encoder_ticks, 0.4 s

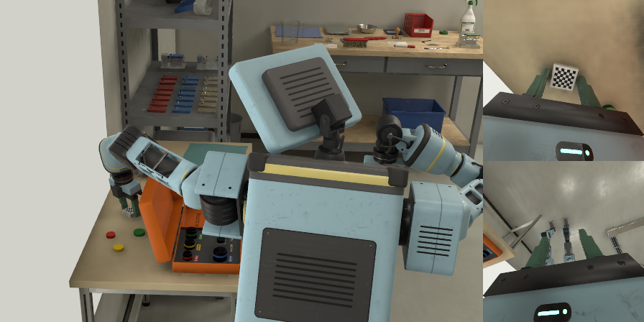R joints 104 34 -59 127 -79 115 -87, 354 -142 228, 0 0 -100, 1 -100 0, 58. L joints -44 118 18 56 -36 53 -63, 479 662 16, 15 -9 -98, -51 -86 0, 55. Torso joints 443. Base. Camera -1269 -52 1052, 89 17 -41, 20 -98 3
3235,2439,1374,3493,1148,3357,1055,58,1546,3391,2248,2687,1641,2648,1329,55,443,0,0,2048

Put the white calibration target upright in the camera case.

3234,2439,1374,3493,1148,3357,1055,58,1549,3390,2247,2689,1640,2649,1330,45,443,0,0,2048
